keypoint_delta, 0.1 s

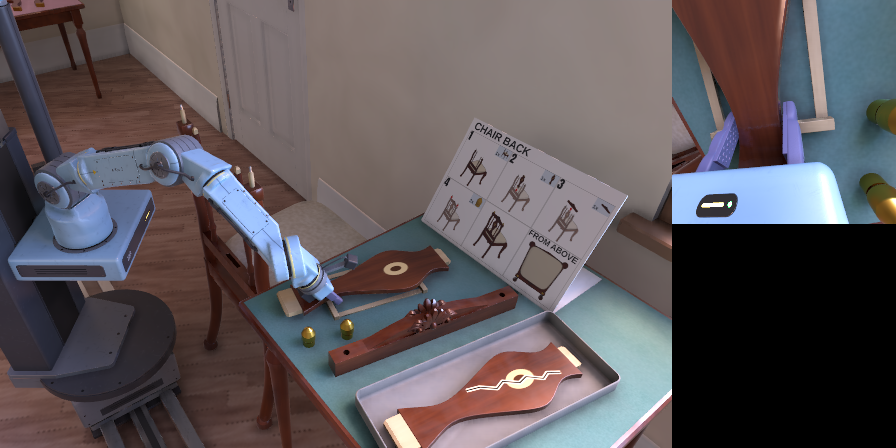R -3 907 871, 51 83 22, 39 1 -92, 48. Base. Camera 1645, 0 62 78, 100 0 0

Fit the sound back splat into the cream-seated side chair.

R500478500504499492497499509 B500500500
